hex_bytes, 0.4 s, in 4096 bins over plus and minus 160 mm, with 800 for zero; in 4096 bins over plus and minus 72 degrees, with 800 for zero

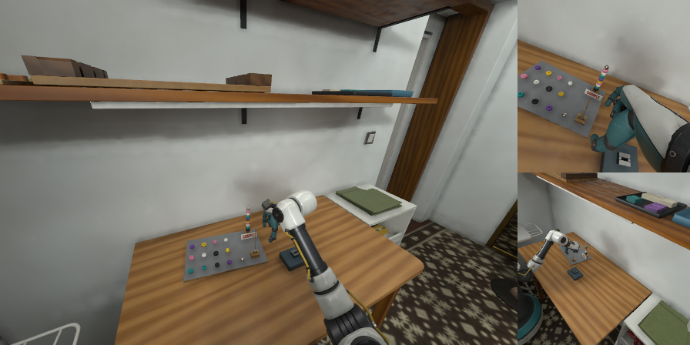R 45 483 542, -25 97 -7, -28 0 96, 41, tips 15 7 121, 15 82 116, 6 44 74, -10 40 66, -21 39 60. Base. Camera 628, 1 40 92, 100 -3 0

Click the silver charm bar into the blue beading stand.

7248CD9C3800800800D448118B57948167407F2800800800800800800800800800800800800
